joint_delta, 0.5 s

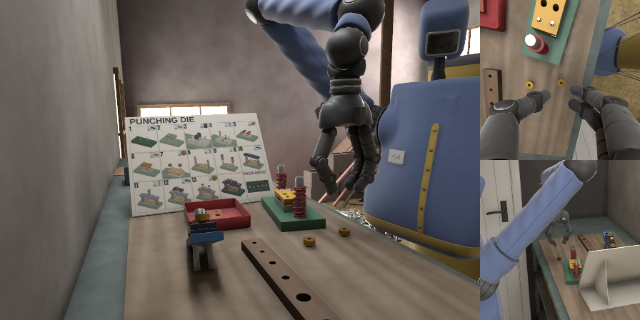R joints 136 9 -105 115 -63 38 24, 541 135 126, 0 0 -100, -100 7 0, 33, tips 0 -29 177, 15 27 178, -15 27 178. Torso joints 457. Camera 1019 638 281, -43 -89 -15, -90 44 -3

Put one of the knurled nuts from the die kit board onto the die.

R458491479529527431495501t500499500i500500500m500500500
